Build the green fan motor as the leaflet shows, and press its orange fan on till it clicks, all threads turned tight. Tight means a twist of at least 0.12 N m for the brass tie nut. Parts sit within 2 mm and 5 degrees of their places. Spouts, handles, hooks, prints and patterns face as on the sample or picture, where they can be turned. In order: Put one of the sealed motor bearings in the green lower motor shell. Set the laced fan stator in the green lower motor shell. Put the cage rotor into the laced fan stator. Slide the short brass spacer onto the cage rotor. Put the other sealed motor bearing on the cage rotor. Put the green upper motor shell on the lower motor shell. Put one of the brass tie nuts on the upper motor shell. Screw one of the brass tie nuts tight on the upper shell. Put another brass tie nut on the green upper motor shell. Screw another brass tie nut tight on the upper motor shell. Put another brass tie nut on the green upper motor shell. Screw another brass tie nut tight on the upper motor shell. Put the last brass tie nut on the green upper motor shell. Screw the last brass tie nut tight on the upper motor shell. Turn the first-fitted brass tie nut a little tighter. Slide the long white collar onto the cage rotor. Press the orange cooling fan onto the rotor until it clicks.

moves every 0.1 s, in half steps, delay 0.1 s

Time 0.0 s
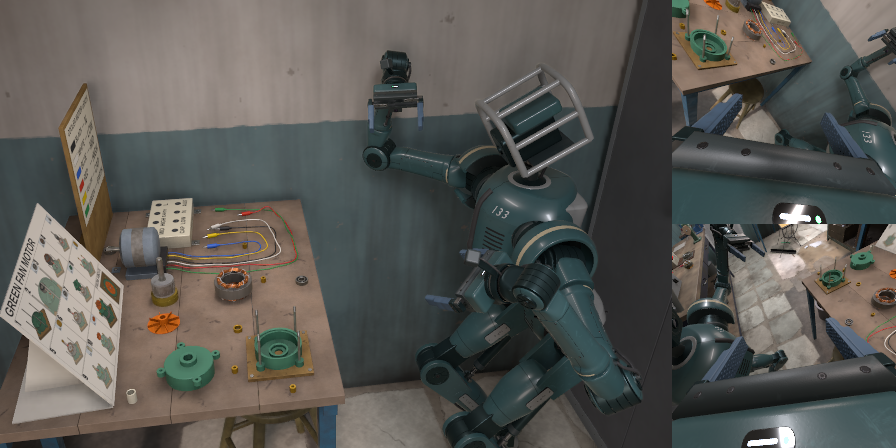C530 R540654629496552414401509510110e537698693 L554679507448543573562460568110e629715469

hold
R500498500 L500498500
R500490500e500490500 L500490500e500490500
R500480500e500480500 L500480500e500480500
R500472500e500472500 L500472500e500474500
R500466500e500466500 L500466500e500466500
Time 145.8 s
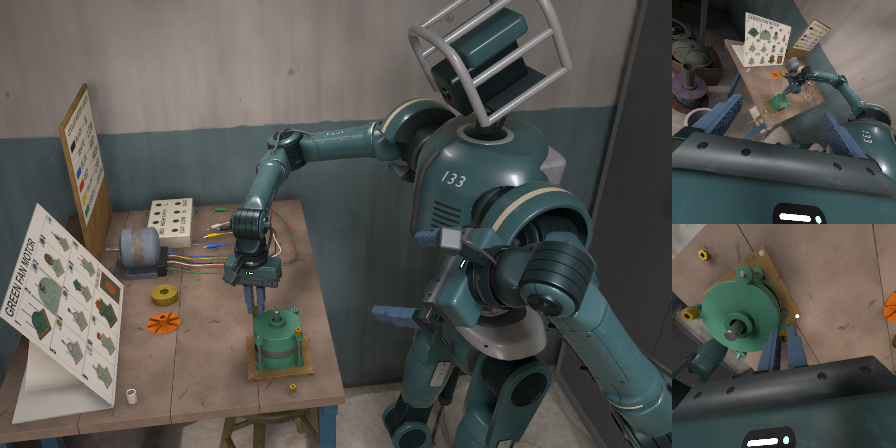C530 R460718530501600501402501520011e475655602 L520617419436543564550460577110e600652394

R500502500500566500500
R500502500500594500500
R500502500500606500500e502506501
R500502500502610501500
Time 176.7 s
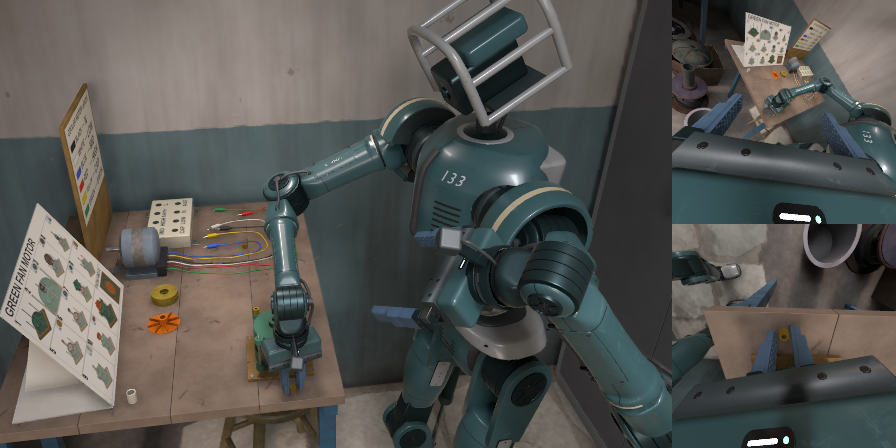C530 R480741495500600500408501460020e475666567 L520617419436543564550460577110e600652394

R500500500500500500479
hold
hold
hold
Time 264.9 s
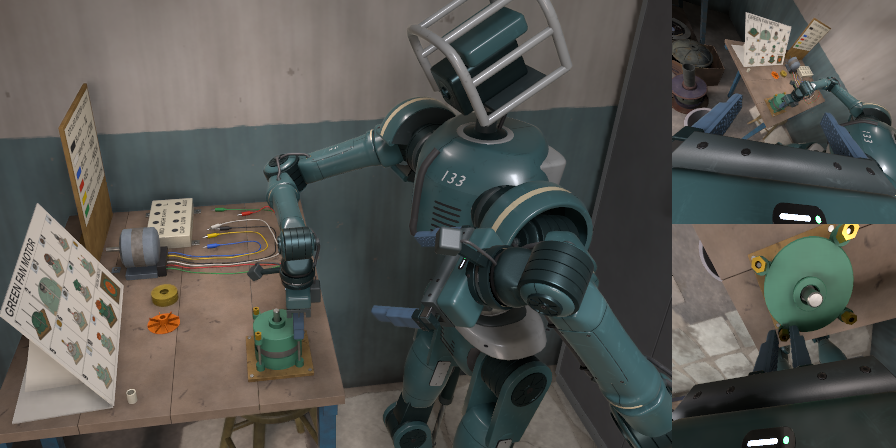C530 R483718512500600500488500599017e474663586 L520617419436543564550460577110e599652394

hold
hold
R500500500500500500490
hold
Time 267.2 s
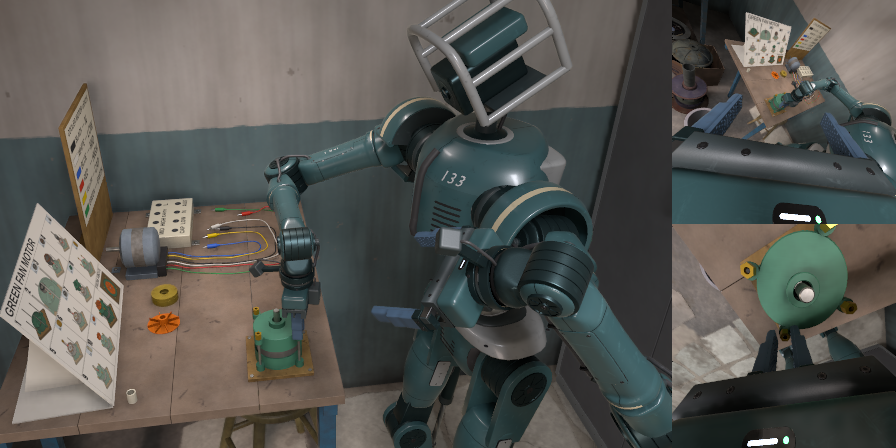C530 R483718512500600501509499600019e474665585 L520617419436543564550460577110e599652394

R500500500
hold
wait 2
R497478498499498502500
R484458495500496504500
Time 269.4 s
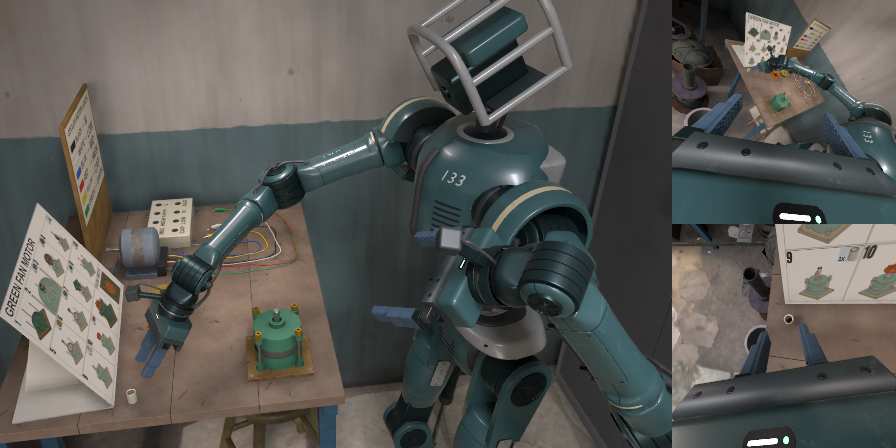C530 R405723490450583474455501589040e473660566 L520617419436543564550460577110e599652394

R465534488497490512500
R483528494496494510500
R495518497
hold
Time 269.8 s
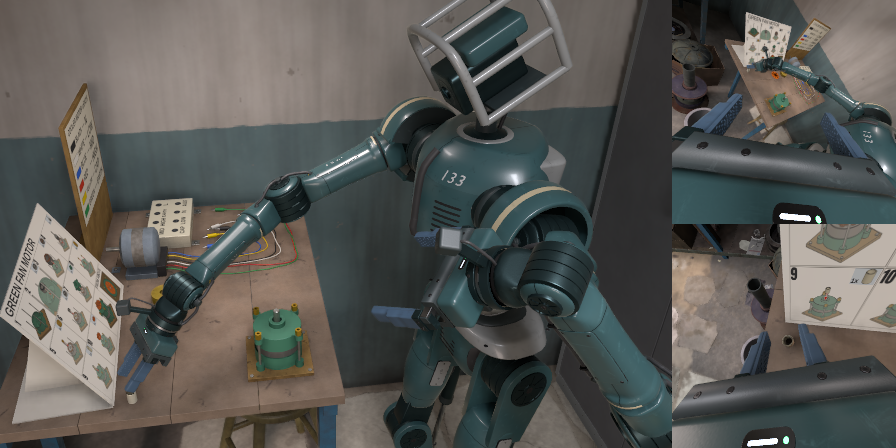C530 R398730488445578469449499586040e476664558 L520617419436543564550460577110e599652394

hold
hold
R500510500500498500500
R500520500
R500524500
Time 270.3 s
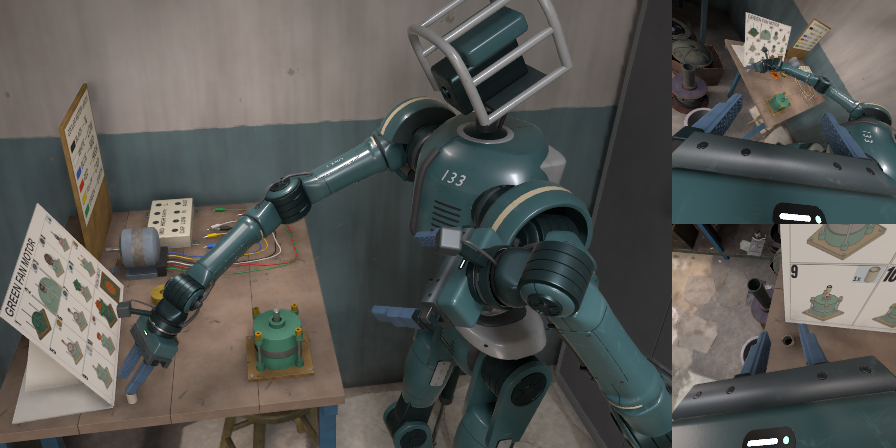C530 R398731488445578468448499586040e476664558 L520617419436543564550460577110e599652394

R500522500499500497487
R500518500
R500512500500500500500
hold
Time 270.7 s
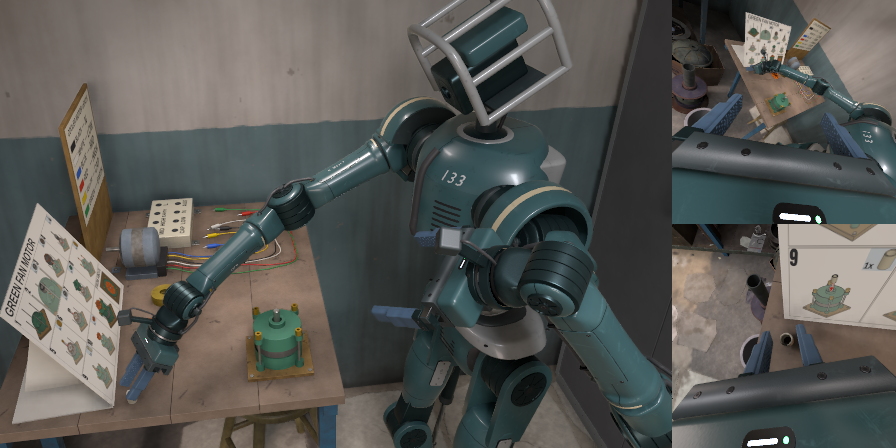C530 R398735488447578468448500585029e478666554 L520617419436543564550460577110e599652394

hold
hold
R500500500500500500482
hold
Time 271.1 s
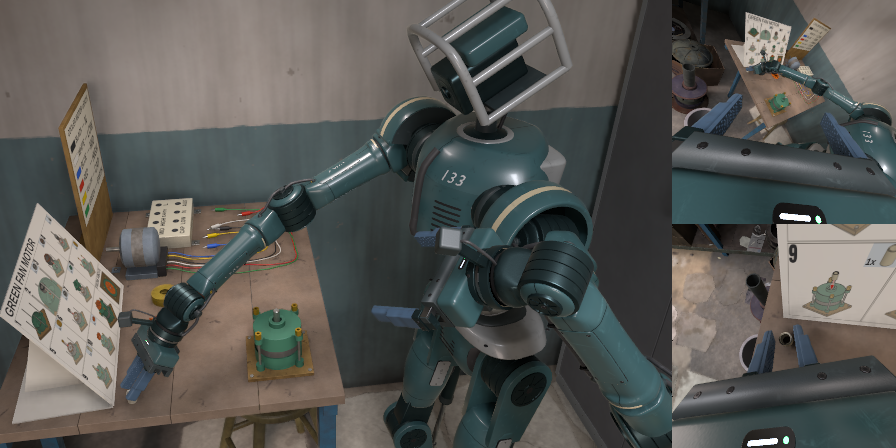C530 R398736488446578468448499585026e479667554 L520617419436543564550460577110e599652394

hold
hold
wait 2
R502484501500498500500
R508468503500496500500
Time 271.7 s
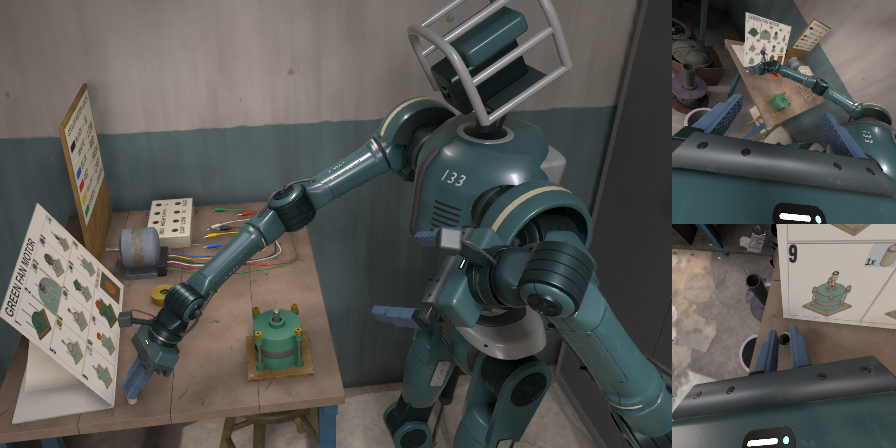C530 R398736488446578468448499585017e479667554 L520617419436543564550460577110e599652394

R524456511500490500500
R547452520500482500500
R567450528500478500500e478474609
R580452534500474500500
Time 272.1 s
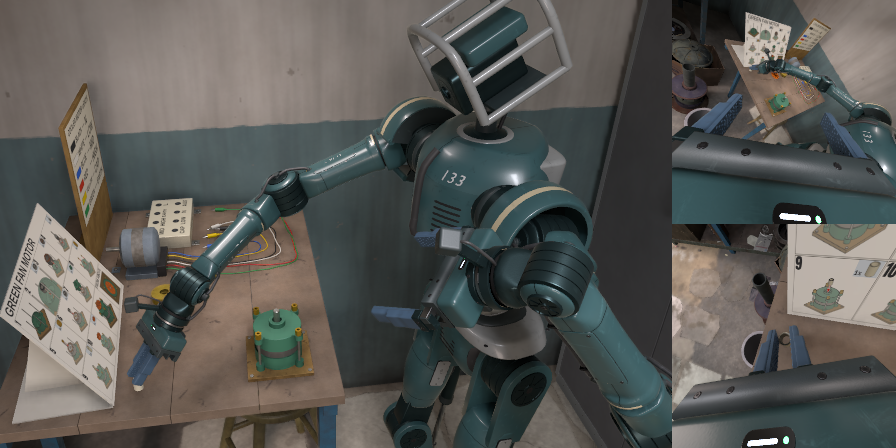C530 R403727490449578464441499581017e474663569 L519617419436543564550460577110e599652394

R588456537501472498500
R590458538499474497500
R591460539499474497500
R591460539501472498500
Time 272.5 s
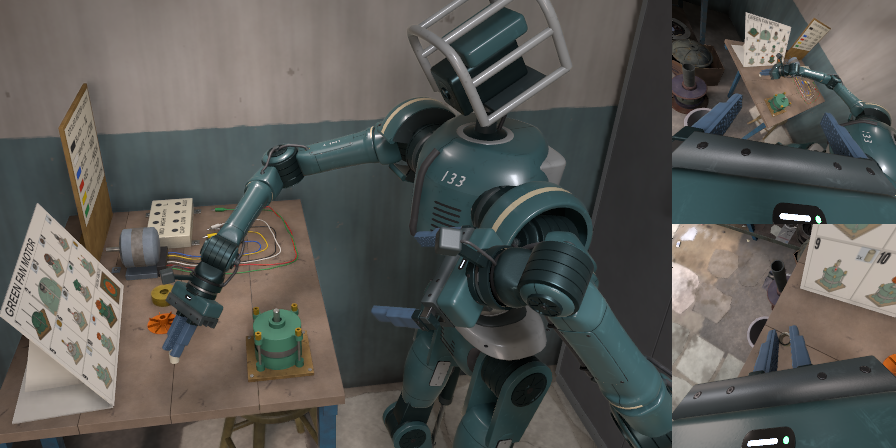C530 R422717498457578454427500568017e473658591 L520617419436543564550460577110e600652394

R590458538500472500500e517470575
R590458538500472500500e520470569
R591460539501472498500e523470564
R591460539501472498500e525470561
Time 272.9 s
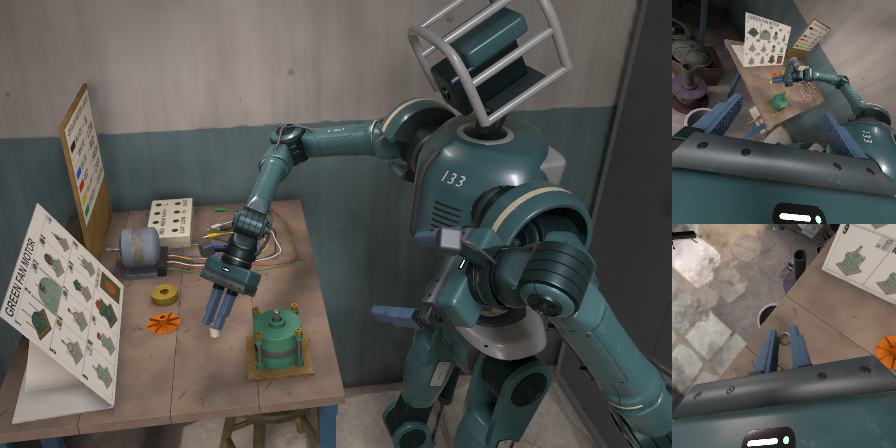C530 R443708507467578446415500552017e477653608 L520617419436543564550460577110e599652394

R590464538500474500500
R585472537500474500500
R572486532501478498500
R556500524499484497500
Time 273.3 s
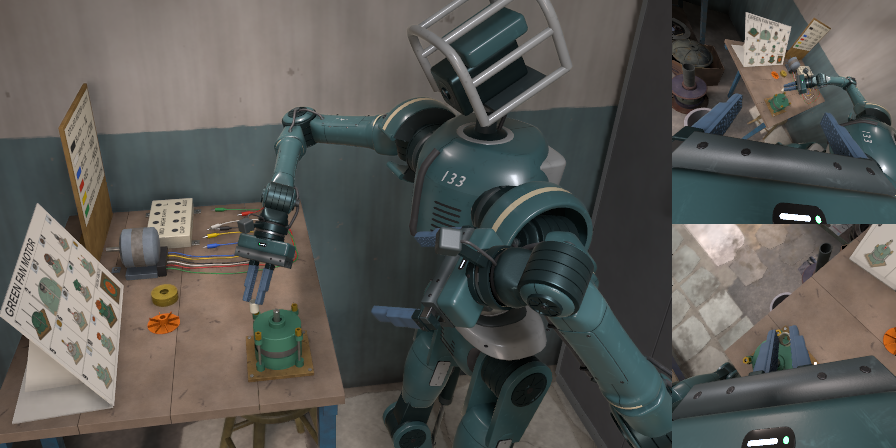C530 R462700515478578441406500534017e483647621 L520617419436543564550460577110e599652394

R536514514499488497500
R517520506500492500500
hold
R500504500500498500500
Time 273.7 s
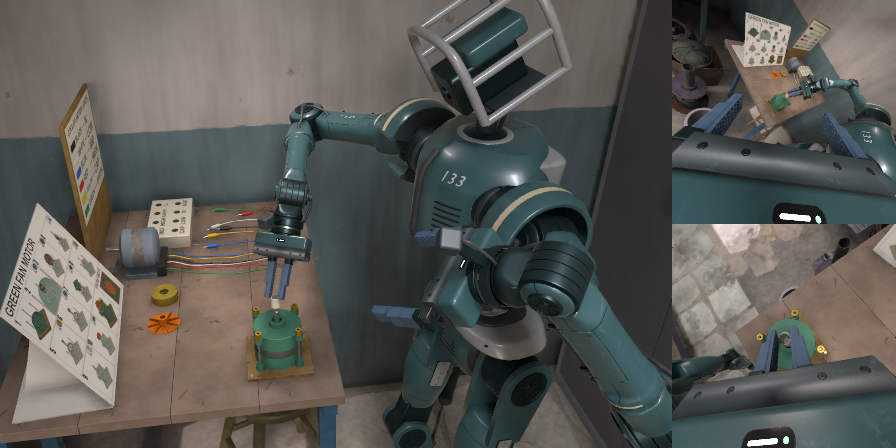C530 R471702519485578439403501525017e487648626 L520617419436543564550460577110e599652394

hold
hold
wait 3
R498500499
hold
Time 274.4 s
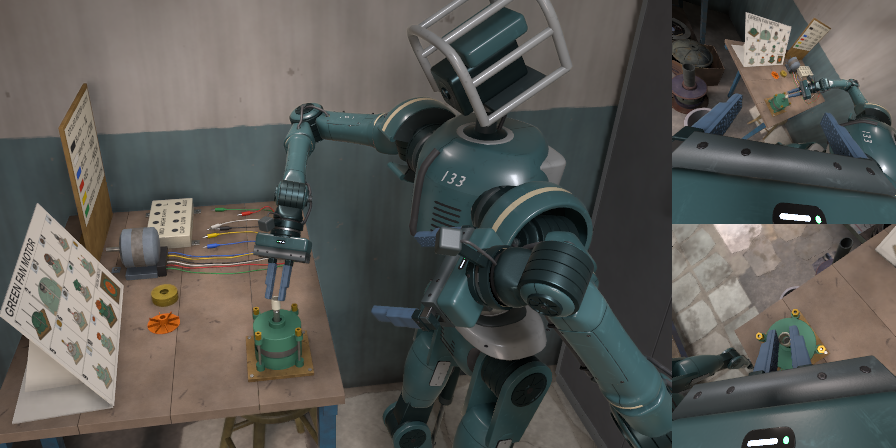C530 R471702519485578439403501524017e487648626 L520617419436543564550460577110e599652394

hold
hold
R500502500
R503506499
R503510499
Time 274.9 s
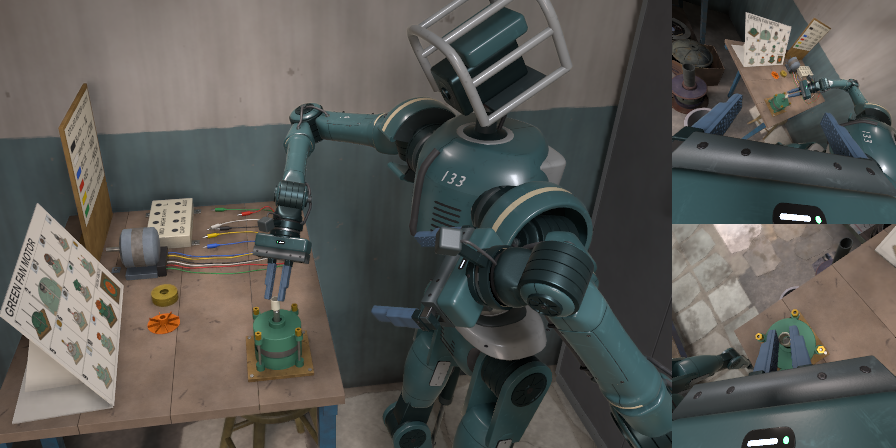C530 R471702519485578439403500524017e487648626 L520617419436543564550460577110e599652394

R502510501
R500510500
R500508500
hold
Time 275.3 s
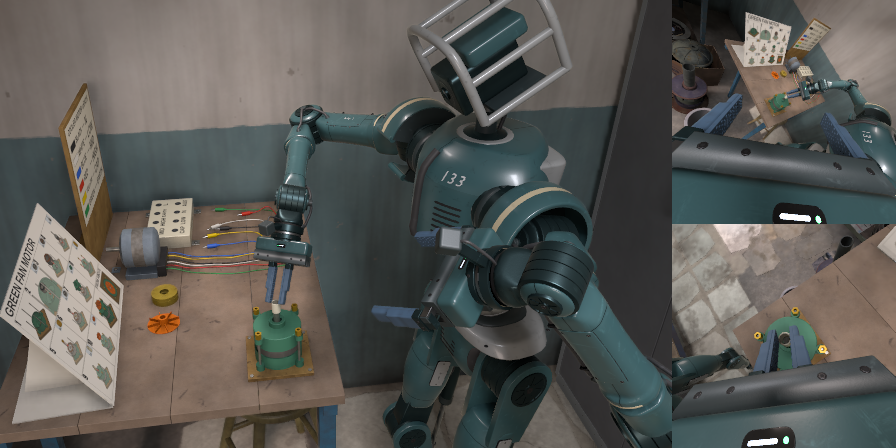C530 R471705519485578439403500524017e487649626 L520617419436543564550460577110e599652394

hold
R500514500
R500530500
R500536500e499510494
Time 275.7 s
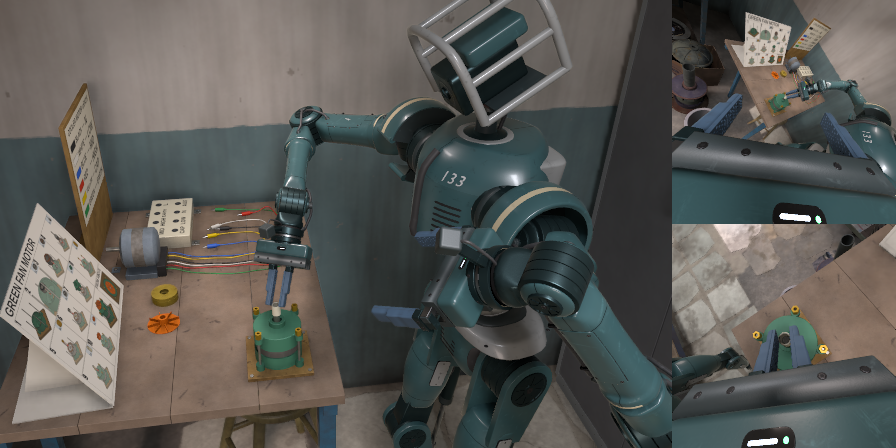C530 R471707519485578439403501524017e487649625 L520617419436543564550460577110e599652394

R500536500e497508493
R500528500
R500518500
hold
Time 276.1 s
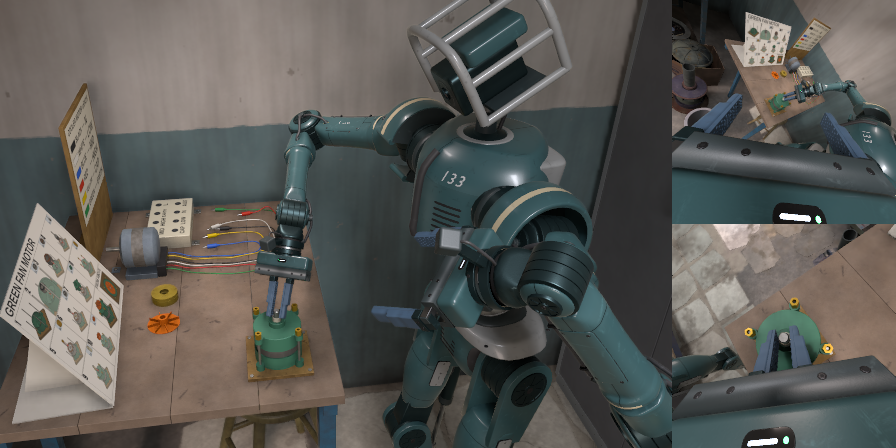C530 R471714519485578439403501524017e487652624 L520617419436543564550460577110e600652394

hold
hold
R500502500
R500500500501500498512
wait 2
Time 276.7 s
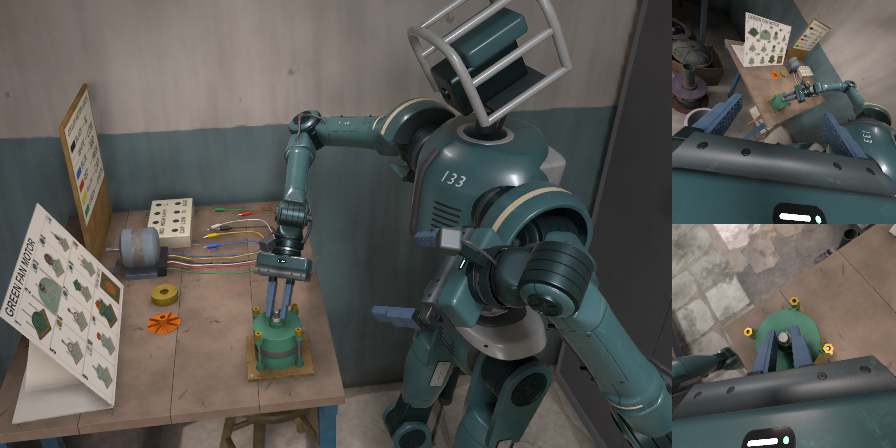C530 R471714519486578439403501524024e487652624 L520617419436543564550460577110e600652394

hold
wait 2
R500476500
R494452501
R477440507501508498500
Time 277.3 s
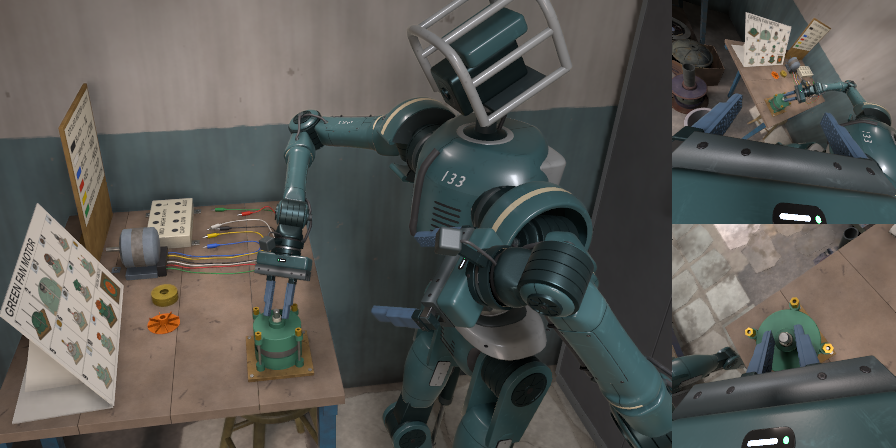C530 R471712519486578439403501524029e487651625 L519617419436543564550460577110e600652394

R456444517504516498500
R431470527504522498500
R414502535504526498516
R408520537504530498500
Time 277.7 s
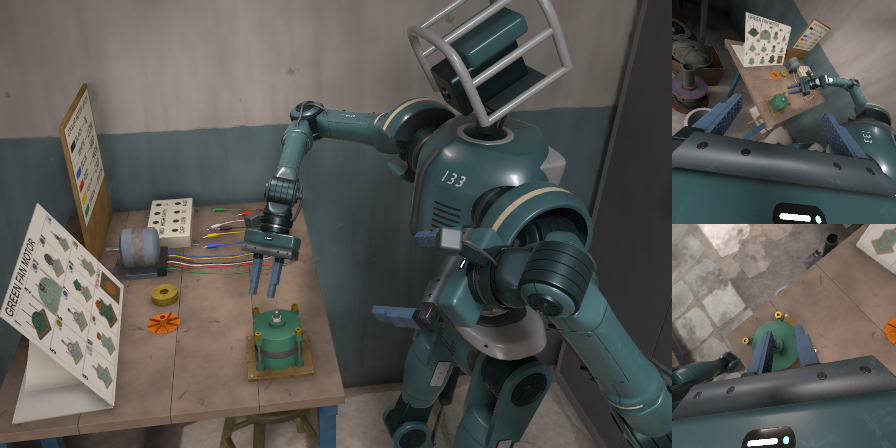C530 R462701522480579443406502535029e487646626 L520617419436543564550460577110e600652394

R408530537505530496500e492498490
R410536538505528496500
R410538538504528498500
R413540537504530498500
